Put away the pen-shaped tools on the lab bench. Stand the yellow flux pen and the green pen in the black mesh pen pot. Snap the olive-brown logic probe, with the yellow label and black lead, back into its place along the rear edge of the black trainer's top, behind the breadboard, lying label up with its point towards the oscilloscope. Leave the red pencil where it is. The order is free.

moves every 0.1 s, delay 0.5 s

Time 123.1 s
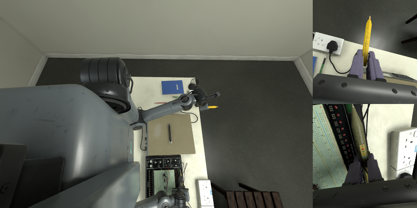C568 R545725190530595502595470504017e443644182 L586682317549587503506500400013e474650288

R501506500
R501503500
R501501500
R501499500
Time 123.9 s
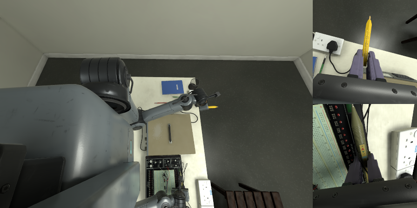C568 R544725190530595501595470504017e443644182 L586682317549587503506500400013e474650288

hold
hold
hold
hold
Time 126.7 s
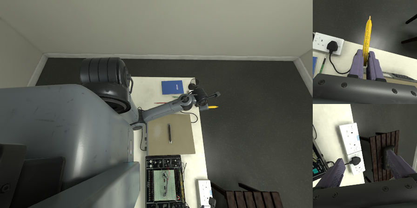C568 R575681178548588502587452503094e461649184 L586682317549587503506500400013e474650288

B499531500
B498543500
B498552499
B497558499
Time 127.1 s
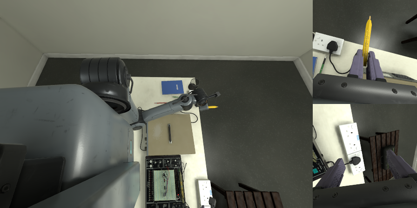C568 R575681179548587501587452503094e461649184 L586682317549587503506500400013e474650289

B497561500
B497562500
B498560500
B498556500
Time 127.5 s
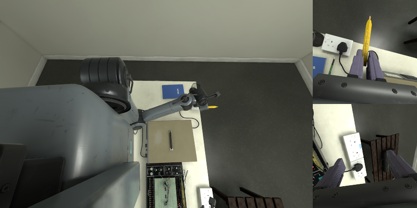C569 R574679186548587502587452503094e460648187 L585681325549587503506500400013e473649292

B498549500
B498539499
B499527500
B499515500
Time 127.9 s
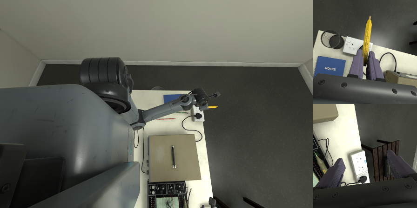C568 R574683185548587502587452504094e460652189 L584685324549587503507500400013e473652294

hold
hold
hold
hold
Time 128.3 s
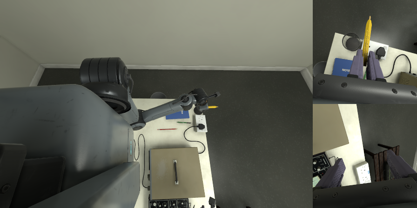C569 R574684178548587502587452503094e459652182 L584685317549587503506500400013e473653286

hold
hold
hold
hold
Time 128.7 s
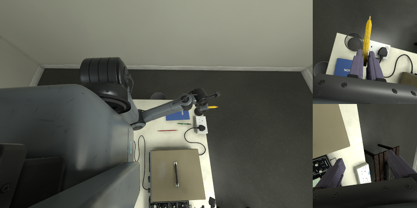C569 R572682174548587501587452502094e458651180 L584684313549587502505500400013e472651284

L501500501503505500500
L503500502507511499500e501500498
L504501503510517498500
L505501502513521498500
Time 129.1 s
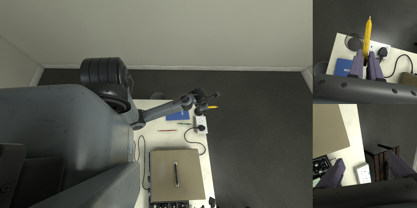C569 R572682174548587501587452502094e458651180 L584684313549587502505500400013e472651285

L505501504515524498500
L505501505515525498500
L506501504515525498500e500501512
L506500503515524498500e499501518
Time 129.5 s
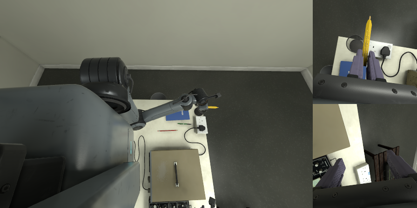C569 R572682174548587501587452502094e458651180 L585684314551586503490509401013e472651284

L505501504515524498500
L506501504516524498500
L506501503516524498500
L506501504516524498500
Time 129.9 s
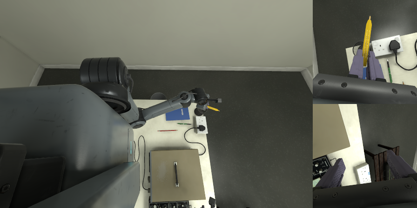C569 R572682174548587501587452502094e458651180 L588684315555584503456532416013e472652289

L506501504516523497500e498498529
L506500504517523497500
L505500504517523498500
L506501503517523498500
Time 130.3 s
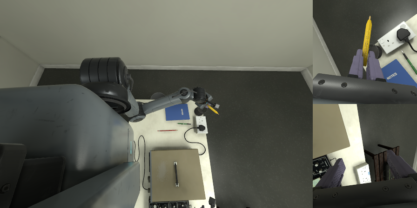C569 R572682174548587501587452502094e458651180 L590685317558581502431551448013e471652298

L506501503518523498500
L506501504518522497500
L506501504518522497500
L505501504519522498500e502487533
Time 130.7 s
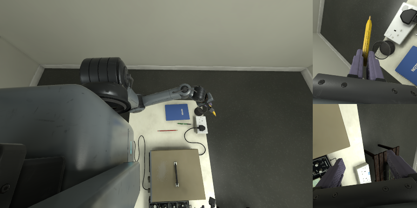C569 R572682174548587501587452502094e458651180 L593685319562578501422562490013e471651311

L505500504519522498500
L506500504518522497500
L506501503519521497500
L505501504520521497500
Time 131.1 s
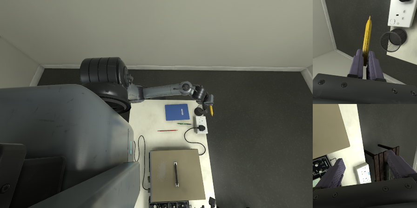C569 R572682174548587501587452502094e458651180 L596686320566575501429562534013e471647325

L506500504520521497500
L506500504520521497500
L506501504520520498500
L505503504520520498500
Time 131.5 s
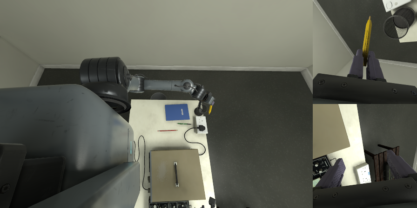C569 R572682174548587501587452502094e458651180 L598686322569573500449548571013e473641337

L505508503519520497500
L504515503517517497500
L502524502510510498500
L500531500503504500500
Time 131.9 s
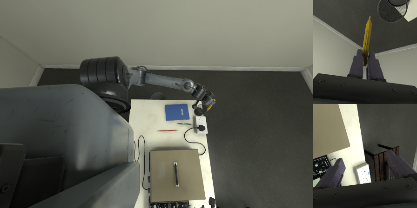C569 R572682174548587501587452502094e458651180 L601686323572569500478524595013e475635346

L499533499501501500500
L499532500
L498533499
L498532500
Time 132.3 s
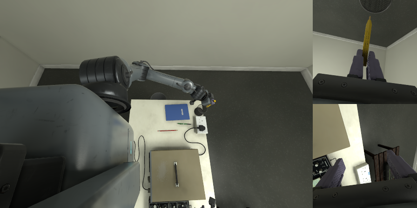C569 R572682174548587501587452502094e458651180 L602693325574567498502501600013e478632349

L498528500
L499523500e507503492
L499517500
L499512500
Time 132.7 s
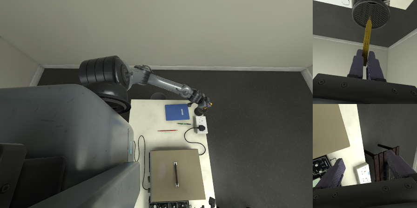C569 R572682174548587501587452502094e458651180 L602707325574567498503500600013e480636343

L499511500
L499510500
L500505500
hold
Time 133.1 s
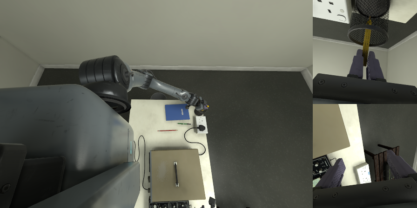C569 R572682174548587501587452502094e458650180 L601719325574567498503500600013e482638339

hold
hold
L500500500500500500510
L500500500500500500509
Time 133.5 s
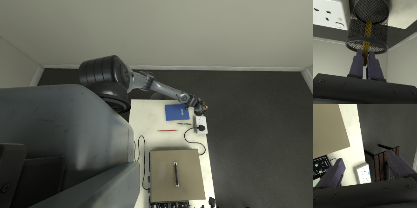C569 R572682174548587501587452502094e458651180 L601722325574567498503500600013e483639337

hold
hold
hold
hold
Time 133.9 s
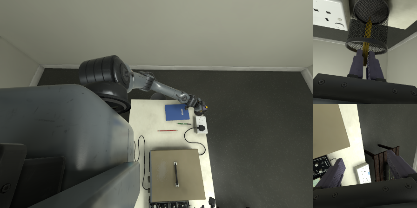C569 R572682174548587501587452502094e458651180 L601722325574567498503500600013e483639337

hold
hold
L497490500
L493478500
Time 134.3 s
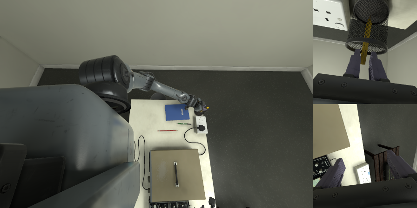C569 R572682174548587501587452502094e458651180 L601722325574567498503500600022e483639337

L490470501
L489466500501502500534
L487468497506506500500
L485474494513512501500
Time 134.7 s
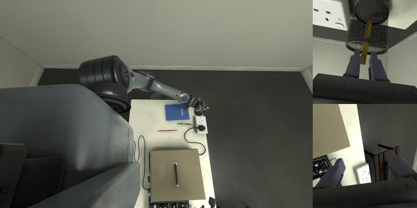C569 R572682174548587501587452502094e458651180 L601720324574567498503500600022e482638339

L485484492517517502500
L487493492519519502500
L488498491520520501500
L488501490521520501500
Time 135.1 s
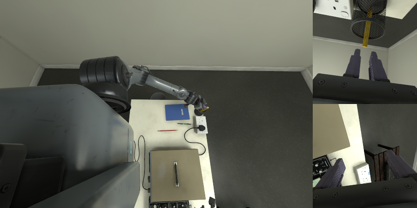C569 R572682174548587501587452502094e458651180 L596706324574567498507496600022e475634347

L488503491521520501500
L489503492520521502500
L489502491520521502500
L489502491520521501500
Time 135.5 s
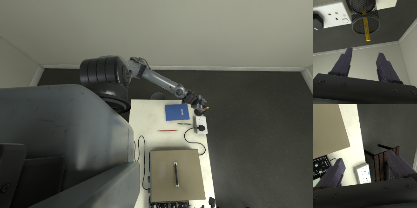C569 R572682174548587501587452502094e458651180 L589702321572569497534469589056e473627354

L488502490520521501500
L488502491519521501500
L489502491519521502500
L489502491519521502500
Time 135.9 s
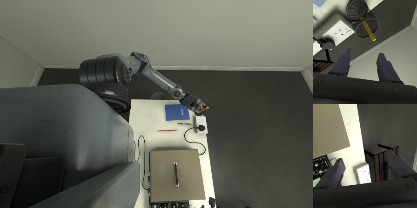C569 R572682174548587501587452502094e458651180 L584703317570572497559446560056e475624358

L488502491519521501500
L488502491519522501500
L488503491519522501500
L489502491518522501500
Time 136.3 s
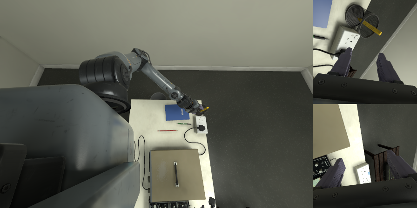C569 R572682174548587501587452502094e458651180 L579704313567574496573434520056e476620361

L488502490518522502500
L488502491518522502500
L488502491518523501500e507494503
L489502491518523501500
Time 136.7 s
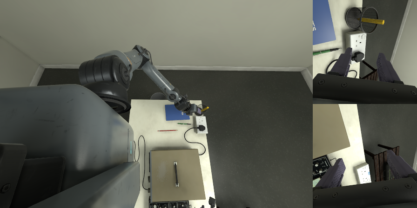C569 R572682174548587501587452502094e458651180 L573705308565576496572437470056e478618362

L489502492518523501500
L488502491517523501500
L488502491517523501500
L488503491517523501500
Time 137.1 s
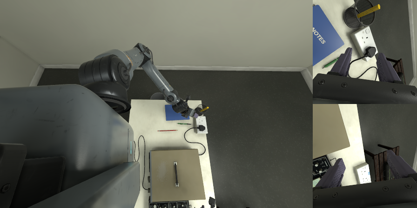C569 R572682174548587501587452502094e458651180 L568706305562578496558450436056e480616363

L489505490517523501500
L489509491517522501500
L491518493513518501500
L493527495509513501500
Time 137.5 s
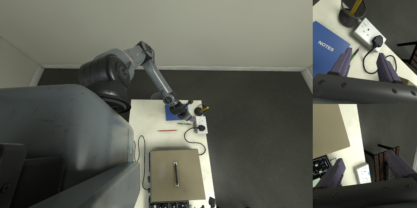C569 R572682174548587501587452502094e458651180 L563706301560580496531472409056e483614364

L496526497505507500500
L498520499
L500511500
hold
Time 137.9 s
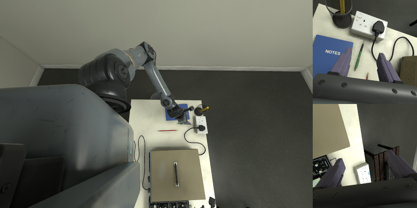C569 R572682174548587501587452502094e458651180 L558711297558582496500495400056e485616362

hold
hold
L496509501500500500467
L493519501
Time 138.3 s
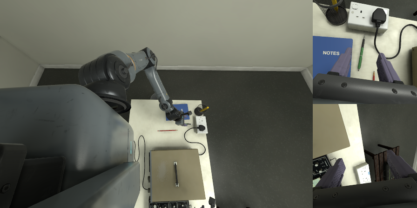C569 R572682174548587501587452502094e458651180 L557720297557582496493500400056e486620359

L491528501500501500500
L491532502
L493532501
L496529500
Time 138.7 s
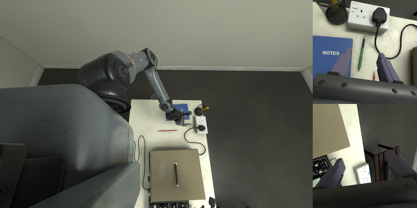C569 R572682174548587501587452502094e458651180 L557721297557582496493500400056e486620358

L499523500
L499517501
L499512500
L500509500
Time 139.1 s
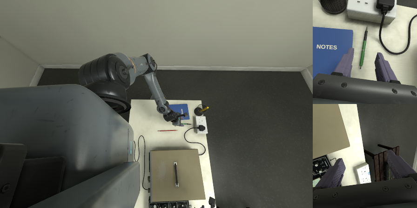C569 R572682174548587501587452502094e458651180 L553735297557582495493500400034e485626353

L500509500
L500508500
L500504500
hold
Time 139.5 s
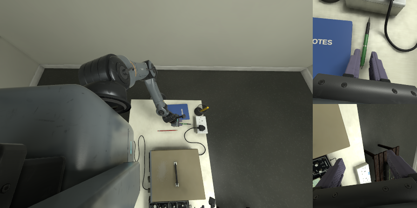C569 R572682174548587501587452502094e458651180 L553743297557582495493500400023e486631348

hold
L500500500501500501477
hold
L501500500500500500500
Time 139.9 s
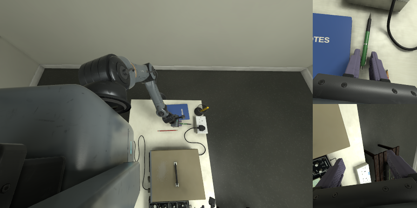C569 R572682174548587501587452502094e458651180 L553746297557582495493500400023e486632346

hold
hold
hold
L500498500
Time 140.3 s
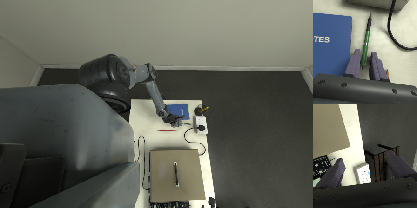C569 R572682174548587501587452502094e458651180 L553746297557582496493500400023e486632346

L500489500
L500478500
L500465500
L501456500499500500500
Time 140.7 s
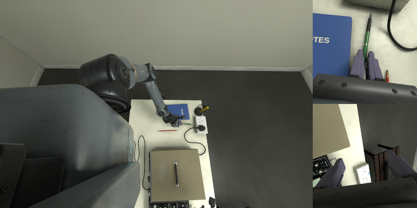C569 R572682174548587501587452502094e458651180 L553746297557582496493500400011e486632346

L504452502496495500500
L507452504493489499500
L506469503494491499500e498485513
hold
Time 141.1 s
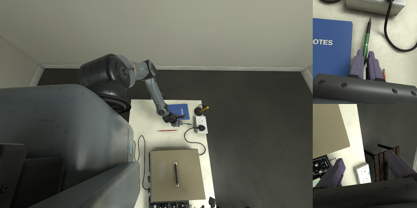C569 R572682174548587501587452502094e458651180 L553737297557582496493500400012e486627352

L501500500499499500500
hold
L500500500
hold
